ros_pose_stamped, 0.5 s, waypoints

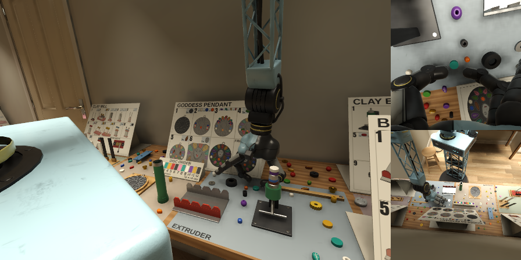R 619 149 802, -1 8 -100, -22 97 8, 27, tips 0 -27 158, 30 125 157, 0 24 161, -30 122 159. Camera 153 -163 1141, 59 77 -26, 78 -62 -8
pose: {position: {x: 0.6192, y: 0.1487, z: 0.8019}, orientation: {x: 0.113, y: -0.993, z: -0.041, w: 0.002}}
gripper: {position: 0.0272}
thumb: {thumb_x: 0.0000, thumb_y: -0.0268, thumb_z: 0.1580}
index: {index_x: 0.0303, index_y: 0.1245, index_z: 0.1570}
middle: {middle_x: 0.0000, middle_y: 0.0237, middle_z: 0.1606}
ring: {ring_x: -0.0303, ring_y: 0.1223, ring_z: 0.1592}

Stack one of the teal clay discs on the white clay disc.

pose: {position: {x: 0.6194, y: 0.1484, z: 0.7887}, orientation: {x: 0.113, y: -0.993, z: -0.033, w: 0.000}}
gripper: {position: 0.0279}
thumb: {thumb_x: 0.0000, thumb_y: -0.0275, thumb_z: 0.1581}
index: {index_x: 0.0303, index_y: 0.1245, index_z: 0.1571}
middle: {middle_x: 0.0000, middle_y: 0.0231, middle_z: 0.1605}
ring: {ring_x: -0.0303, ring_y: 0.1257, ring_z: 0.1558}
